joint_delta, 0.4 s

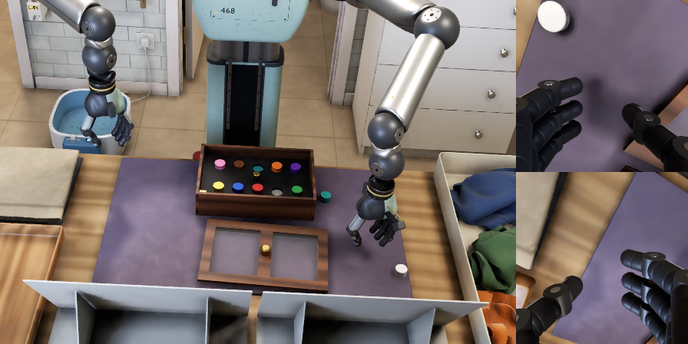R joints 119 69 -122 129 -80 5 28, 397 -338 184, 0 0 -100, -50 87 0, 35, tips 0 -27 145, 23 26 147, 0 26 147, -23 25 147. L joints 99 34 -125 77 -63 15 -113, 605 295 82, -2 -1 -100, 40 -92 0, 36, tips 0 28 146, 23 -26 147, 0 -26 147, -23 -26 147. Torso joints 769. Base. Camera 1822 -46 1314, -76 4 -65, 1 100 6

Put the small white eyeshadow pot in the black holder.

R500502507501494503500500i500500500m500500500r500500500 L448472479296509573256501t500500500i500501500m500500500r500500500 T497 B500500500
